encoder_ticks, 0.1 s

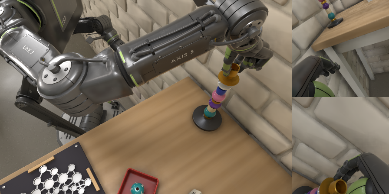R joints 103 40 -83 65 100 -73 -12, 619 -238 1167, -1 -1 -100, 80 60 -2, 23, tips 15 28 124, 24 65 125, 6 66 125, -9 40 61, -21 40 55. L joints -25 3 -31 136 -1 -60 1, 288 -8 863, 16 -28 -95, -87 41 -27, 96, tips 15 12 123, 21 -106 124, 4 -106 125, -13 -107 122, -28 -104 102. Torso joints 456. Base. Camera 434 -613 1553, -6 56 -83, 99 11 1
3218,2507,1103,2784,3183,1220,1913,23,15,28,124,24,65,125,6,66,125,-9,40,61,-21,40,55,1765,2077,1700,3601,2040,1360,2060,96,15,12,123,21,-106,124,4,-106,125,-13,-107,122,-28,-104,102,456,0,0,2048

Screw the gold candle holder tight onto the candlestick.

3257,2522,1038,2899,3020,1239,2293,8,16,39,122,23,59,123,6,61,124,-10,40,58,-21,40,53,1766,2078,1701,3600,2041,1360,2060,96,15,12,123,21,-106,124,4,-106,125,-13,-107,122,-28,-104,102,456,0,0,2048
